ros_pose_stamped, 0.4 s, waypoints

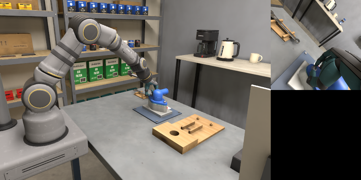R 594 31 892, -1 1 -100, 100 0 -1, 8, tips 15 24 90, 15 53 91, 6 37 63. Base. Camera -43 -661 1266, 57 75 -34, 80 -60 2
pose: {position: {x: 0.5943, y: 0.0313, z: 0.8921}, orientation: {x: -0.706, y: -0.709, z: 0.000, w: 0.004}}
gripper: {position: 0.0078}
thumb: {thumb_x: 0.0154, thumb_y: 0.0245, thumb_z: 0.0901}
index: {index_x: 0.0148, index_y: 0.0528, index_z: 0.0913}
middle: {middle_x: 0.0057, middle_y: 0.0370, middle_z: 0.0632}
base: {forward: 0.0000, left: 0.0000, turn_left: 0.000}

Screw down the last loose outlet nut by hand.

pose: {position: {x: 0.5945, y: 0.0313, z: 0.8919}, orientation: {x: -0.706, y: -0.708, z: 0.000, w: 0.003}}
gripper: {position: 0.0047}
thumb: {thumb_x: 0.0046, thumb_y: 0.0259, thumb_z: 0.0902}
index: {index_x: 0.0241, index_y: 0.0492, index_z: 0.0916}
middle: {middle_x: 0.0057, middle_y: 0.0373, middle_z: 0.0625}
